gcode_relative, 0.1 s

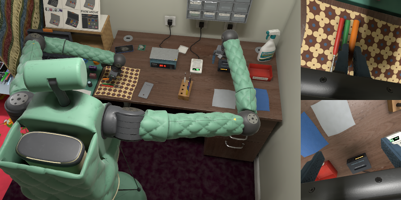R 724 -649 430, 0 0 -100, 21 98 0, 110. L 679 80 222, 0 41 -91, 100 0 0, 11. Base. Camera -483 -491 1673, 57 15 -81, 19 -98 -5

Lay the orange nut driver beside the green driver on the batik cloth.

T2 G91 G1 X-0.1 Y1.7 Z-3.7 A0.0 B0.0 C0.0 S0.0
